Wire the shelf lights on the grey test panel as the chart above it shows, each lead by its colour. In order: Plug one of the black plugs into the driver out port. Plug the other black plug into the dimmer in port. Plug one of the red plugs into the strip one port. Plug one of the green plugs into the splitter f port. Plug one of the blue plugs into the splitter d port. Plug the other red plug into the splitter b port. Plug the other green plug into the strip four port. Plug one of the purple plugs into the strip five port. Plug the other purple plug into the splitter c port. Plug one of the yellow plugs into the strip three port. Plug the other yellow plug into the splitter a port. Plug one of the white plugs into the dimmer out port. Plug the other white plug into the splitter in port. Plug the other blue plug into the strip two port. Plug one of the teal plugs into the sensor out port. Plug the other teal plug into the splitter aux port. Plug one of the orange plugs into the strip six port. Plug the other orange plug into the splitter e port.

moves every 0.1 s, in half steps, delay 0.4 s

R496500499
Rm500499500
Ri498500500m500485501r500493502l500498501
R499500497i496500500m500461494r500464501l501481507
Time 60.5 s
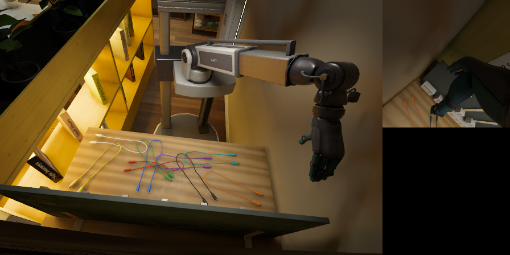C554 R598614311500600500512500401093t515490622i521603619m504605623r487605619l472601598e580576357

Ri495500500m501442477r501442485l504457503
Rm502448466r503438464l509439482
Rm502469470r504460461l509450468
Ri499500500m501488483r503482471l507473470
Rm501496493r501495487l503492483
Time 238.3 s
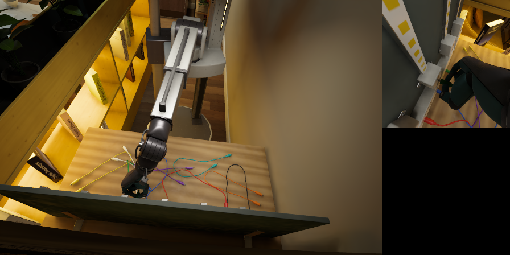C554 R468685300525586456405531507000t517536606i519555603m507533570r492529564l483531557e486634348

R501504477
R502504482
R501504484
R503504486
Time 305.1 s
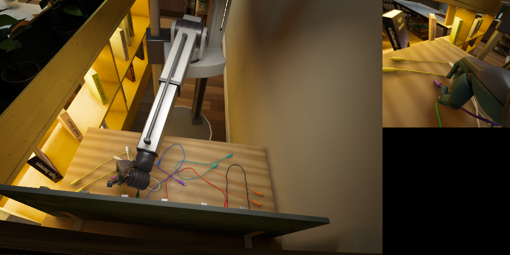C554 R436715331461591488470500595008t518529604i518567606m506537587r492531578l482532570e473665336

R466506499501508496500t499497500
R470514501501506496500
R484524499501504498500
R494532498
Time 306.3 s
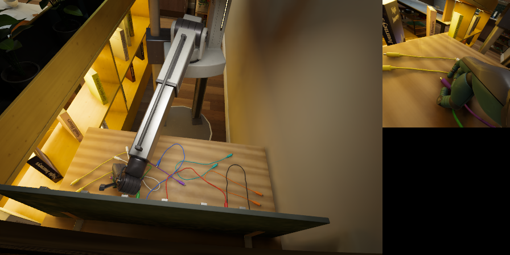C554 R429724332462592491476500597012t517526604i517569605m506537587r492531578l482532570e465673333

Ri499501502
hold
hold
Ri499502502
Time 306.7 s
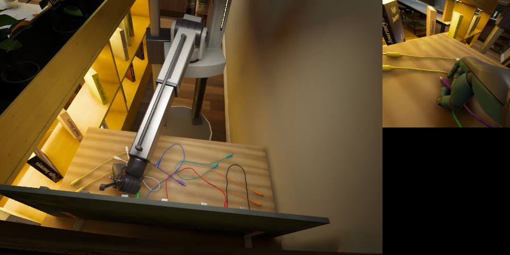C554 R429725332462592491476500597012t517526604i518569604m506537587r492531578l482532570e465674333

Rt500502500i500499501m500501500
Rt500505500i500496501
hold
hold
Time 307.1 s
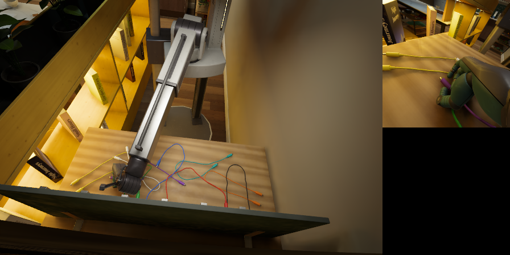C554 R430725332462592491476500597011t517526604i518569604m506536587r492531578l482532570e465674333

Ri500496500
Rt499502500i500496500
Rt499502500i500496500
Rt499503501i500496501
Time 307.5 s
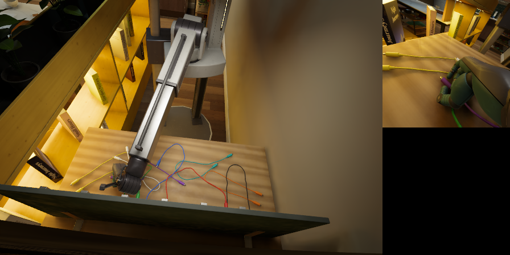C554 R430725332462592491476500597007t518529604i518566604m507537587r492531578l482532570e465674334

Rt499503501i500496500
Rt499500501i500501501
Rt499501499i500499499m500499499
Rt500504498i501497498m500498496r500499496l501500497
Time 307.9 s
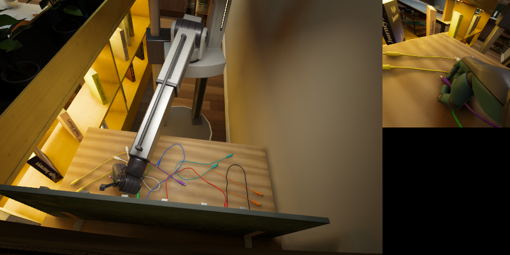C554 R430725332462592491476500597003t518531603i518562603m507537587r492531578l482532570e465674333

Rt500505499i501495498l502499496
Rm500498496r500499496
Rt499504500i500494499m500498496r500499496l502499496
Rt499505499i501494498m500498496r500499496l501499496
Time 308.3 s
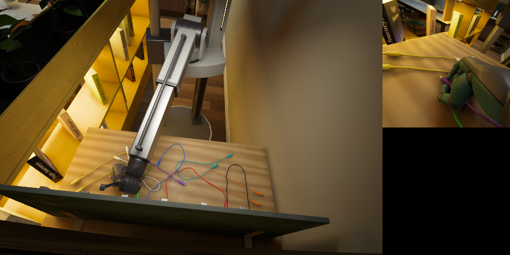C554 R430725332462592490476500597001t519532603i519560603m507536586r492531578l482532570e465674333

Rm500499496r500499496l501499496
Rm500499496r500499496l501499496
Rt500506497i502491495m500499496r500499496
Rt500511494i502487492m500499496r500499496l500500498
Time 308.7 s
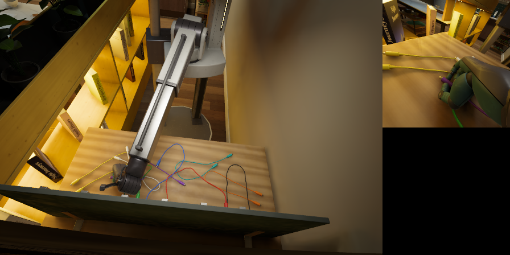C554 R430725332462592491476500597000t519535602i519559603m507534581r492530574l483531565e465674333

Rt500513493i502485490m500499496r500499496
Rt501513493i502484490m500500496r500500496l500501499
Rl500501499
Rm500500497r499500497l500501499
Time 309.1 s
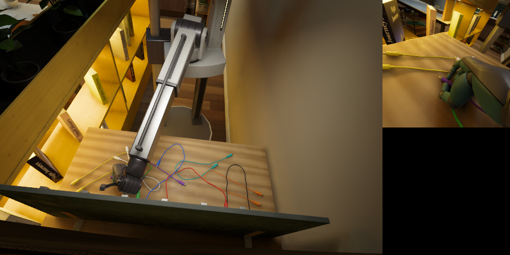C554 R430725332462592491476500597000t519536602i520559603m507532576r492529569l484530560e465674333

R501504498
R501496498t501513493i503485491m500500498r500500497l501500499
R501484498
R500464500500496500500t501510495i503487492
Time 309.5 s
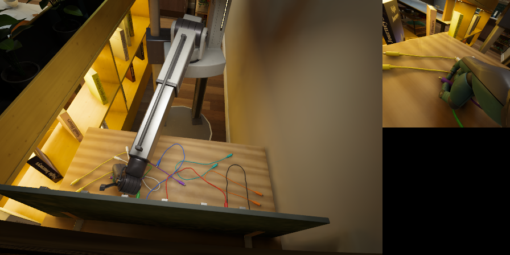C554 R430725332462592491476500597000t519537602i519558603m507532572r492529566l483530558e465674333

R500444500498492499500t501506497i502491494
R503430499496486499500t501504498i501492495
R505424497494480498500
R505424497494474498500
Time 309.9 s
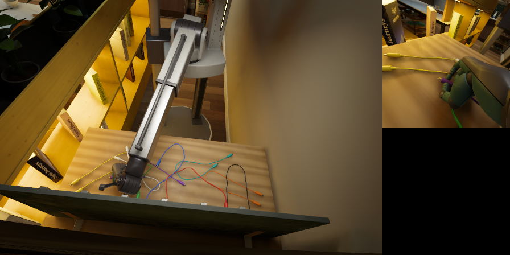C554 R430723331462592491476500597000t518537603i519558604m507532570r492528564l483531556e465673333

R506424496494470498500t501505497
R507424492492468497500
R508426488493468496500i502491495
R510428482493466496500
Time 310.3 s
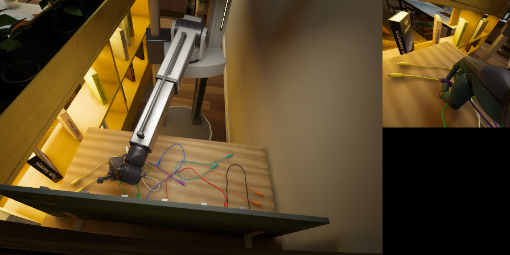C554 R430707331465592483464504593000t518536604i519559604m507532570r493528564l483531556e467659338

R511432479493462496500
R512440477494458494500t501506497i502490494
R514450477492456491500t501508496i502489493
R515464475492454491500t501510495i502487492
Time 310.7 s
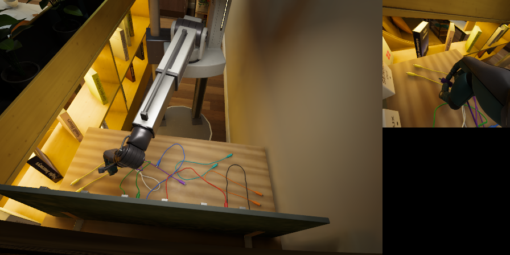C554 R432690329474592471442509581000t518536603i519559604m507532570r493528564l483531556e470643346

R515480475493454489500t502511493i502486490
R513500479495454490500t503513492i502485489
R513518481496454488500t503514492
R515532482496456488500i503485489
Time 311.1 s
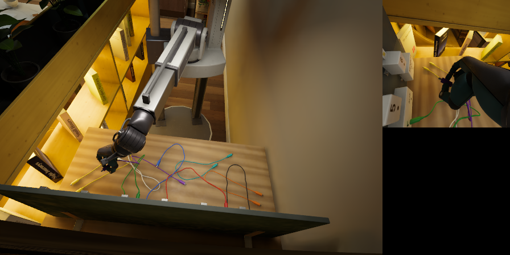C554 R436678323490591460420517558000t518536603i520559604m507532570r493528564l483531556e471630353

R511538479497460491500
R508534471499470491500
R505526468500482494500
R503514473499492497500
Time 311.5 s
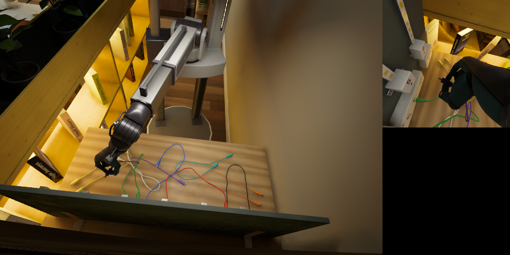C554 R440679318513590458407526526000t518537603i519558604m507532570r493528564l483531556e468628359

R499506483500496500500t502511493i503487491
Rt502506497i502492495
R501500498t502505497i502493495
hold
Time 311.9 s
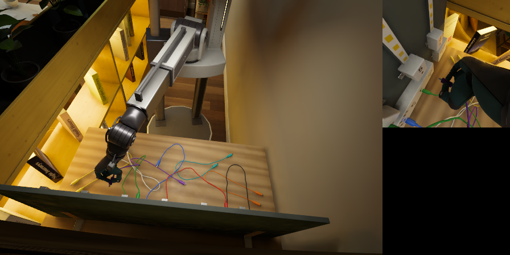C554 R442685313525588460405531508000t518537603i519558604m507532570r493528564l483531556e464633358

Rt501505497i501492495
hold
hold
R499500497
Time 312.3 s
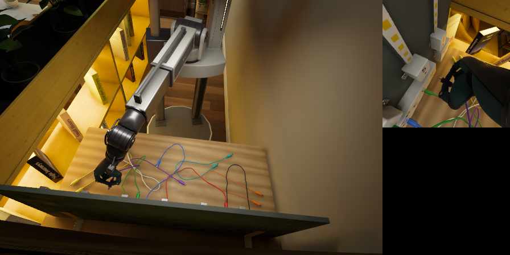C554 R442685311526588461405531507000t519536604i520559604m507532570r493528564l483531556e464633356

hold
R501498498
hold
hold
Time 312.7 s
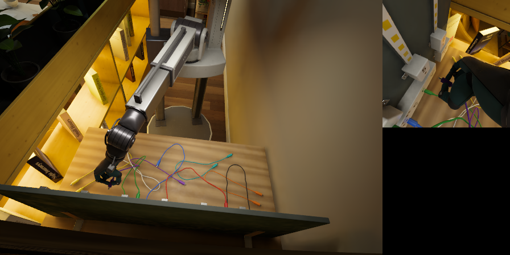C554 R442685311526588461405531507000t519536604i520559604m507532570r493528564l483531556e464633356

R501502492498496499500
R499500483496492499500t501508496i502490494
R499500477494492500500i502489493
R500500475496492501500
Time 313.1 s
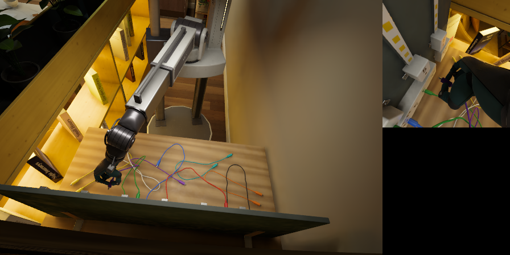C554 R442685311526588461405531507000t519536604i520559604m507532570r493528564l483531556e464633356

R501500477498494499500i498489492
R499500478t502509494
R499500483
R499500485t503509494i499491495
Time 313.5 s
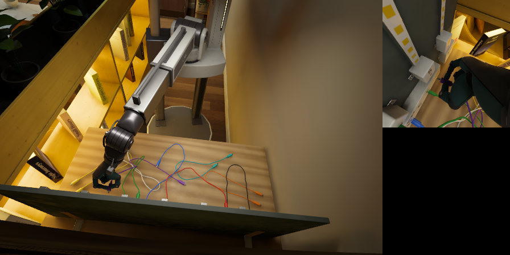C554 R442685308528587460405531502000t519536603i523558604m507532570r493528564l483531556e463634355

R499500485
R500500487
R501500490t502510493i500490494
Rt503512492i501488492
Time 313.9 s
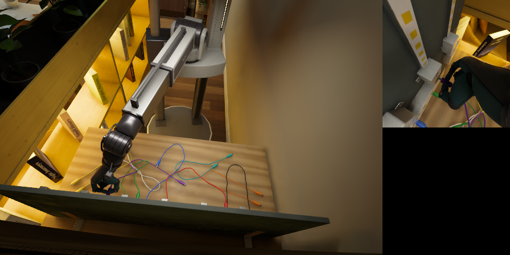C554 R442685303529587460405531499000t519536604i521557603m507532570r493528564l483531556e462634351

Rt503515490i502486491
Rt503517489i504485490
Rt503521485i504482487
Rt504525481i506479483
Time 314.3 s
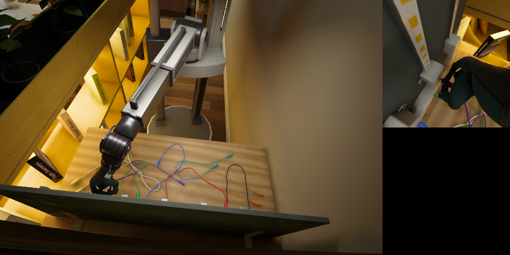C554 R441685302529587459405531499000t519536604i520557603m507532570r493528564l483531556e461634349

Rt504526479i506478481
R501502492t504527478i506478481
R499502489
R500500487
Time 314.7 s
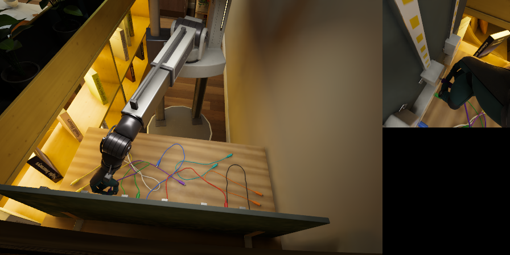C554 R442685302529587459405531499000t519537604i519557603m507532570r493528564l483531556e461634349

R501502485
hold
hold
hold
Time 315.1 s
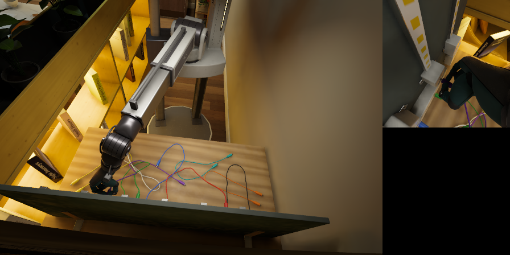C554 R441685301529587459405531499000t519537604i519556603m507532570r493528564l483531556e461634349

R503502486
R503502484
R502502482t504526479i506477480
hold
R503504484
R503504484
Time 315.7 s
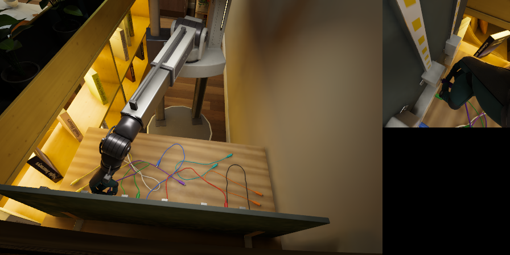C554 R441685301529587459405531499000t518537604i519557603m507532570r493528564l483531556e461634348

R504504482
R504504480
hold
hold
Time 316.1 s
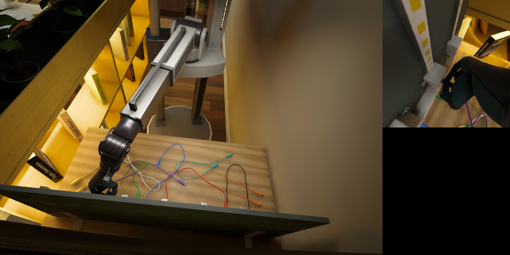C554 R441685300529587459405531499000t517537604i519557603m507532570r493528564l483531556e461634347

R504506489
R504506495
R504506499
R504504501
hold
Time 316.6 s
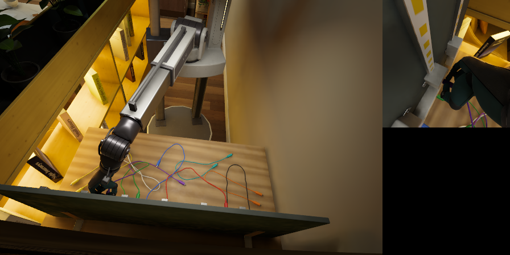C554 R441685299529587459405531500000t515538604i519557603m507532570r493528564l483531556e461634346

hold
Rt503521485i504481485
Rt501508496i502493496r500500499
Rt500499500i500501500r500500501
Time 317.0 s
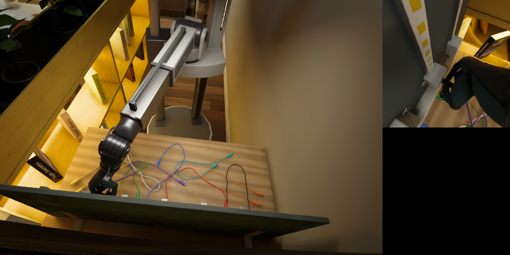C554 R441685300529587459405531499000t517537604i519557603m507532570r493528564l483531556e461634348

Rr499500500
Rt500499500i499500500r500500499
Rt500499500i499500500r500500499
Rt500497500i499502501
Rt499493499i498507501m500500503r500500503l500500502
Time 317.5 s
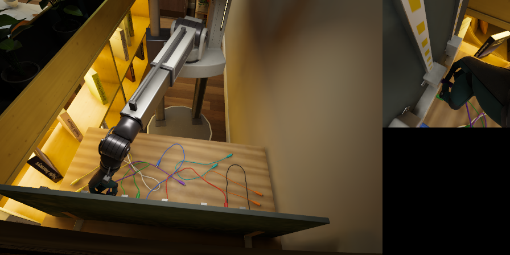C554 R441685300529587459405531499000t517536605i520559603m507532570r493528565l483531556e461633348

Rt499490499i498509502m500501506r499500503l499500508
Rt500495499i498508501m500503512r499502508l499500507
Rt501499500i500503501m500503508r499501506l499501510
Ri500499500m500501504
R500498500m500501503r500501503
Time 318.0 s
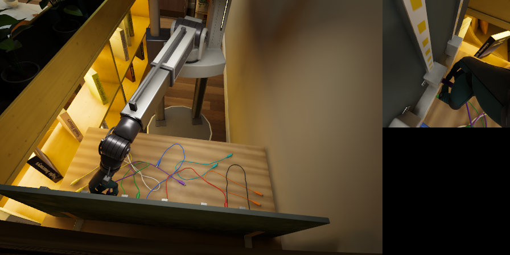C554 R441685300529587460405531499000t517533605i518561604m507532570r493528565l483530557e461634348

R499492504r500501503
R501482511499498502500m500501503r500501503l501501502
R511472523499490504500m499501503r499501503l501501502
R527464532498482506500m499501503l500501502
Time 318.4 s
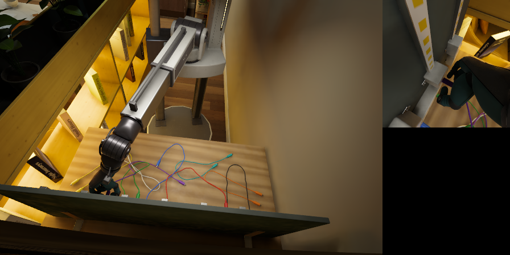C554 R441685300529587460405531499008t517528604i518568605m507535580r492529573l482531566e461634348

R550468540497472508500m500501503l500501502
R569476545497462509500
R580486546494458511500m500501502
R582490545494458511500
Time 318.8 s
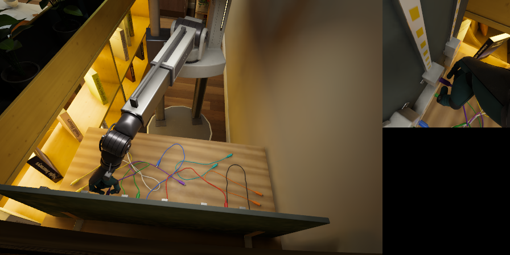C554 R442681302529587460405530496007t518529604i518567605m507535583r492531577l482532569e462631351

R585496543494458511500
R583502541492456510500
R584514539491456508500
R583526536490458505500
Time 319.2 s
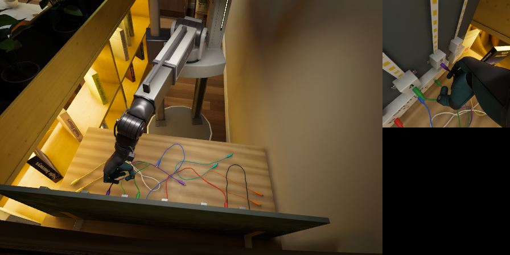C554 R456676312532588465407522470008t517529604i518567605m507536586r491531578l481532570e472627365

R578542531490460505500
R571560526492462504500
R560574522493466502500
R553582518493470502500
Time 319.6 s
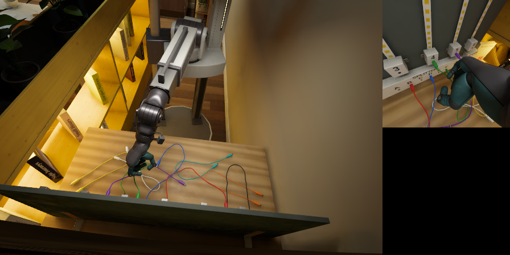C554 R475676322535589471421512441008t517529604i518567605m506536586r491531579l481532570e483630380

R548586514493474502500
R541582510496480501500
R532570505498486499500
R525556500498490499500
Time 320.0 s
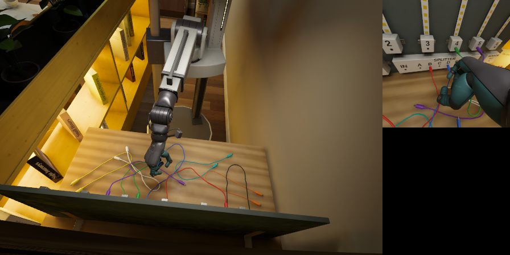C554 R491688328539589476440505420008t517529604i518567605m506536586r491531579l481532570e490641389

R518538498
R510522495
R503510497500500500500
hold
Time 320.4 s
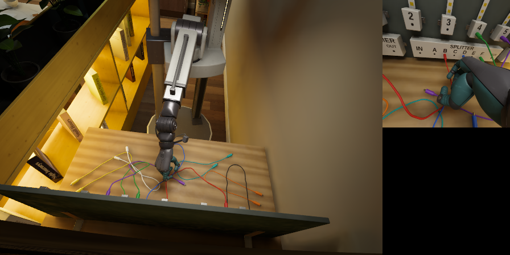C554 R501706331542588479454501411008t517529604i518567605m506536586r491531579l481532570e493656391

hold
hold
R511510491505502497500
R524520485510506495500
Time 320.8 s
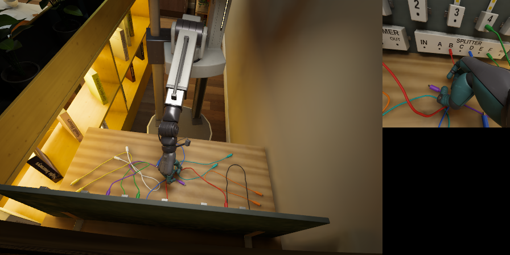C554 R503711331542588479456500410008t517529604i518567605m506536586r491531579l481532570e495661391

R527526484510506495500
R523526489508504496500
R515528492
R510528495
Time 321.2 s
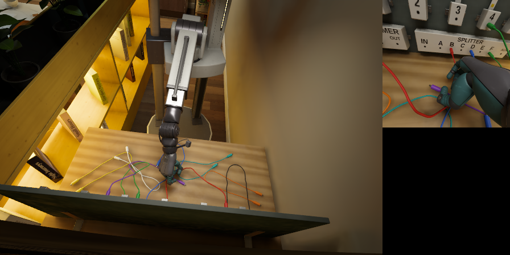C554 R505713330543588481455503411008t517529604i518567605m506536586r491531579l481532570e495662390

R505528497
R501526498
R499522497
R498516499
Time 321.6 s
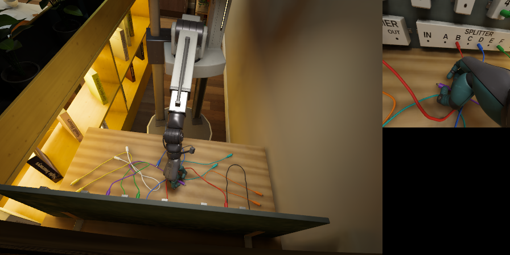C554 R509718328545588484452508412008t517529604i518567605m506536586r491531579l481532570e499666386

R500510500
hold
hold
hold
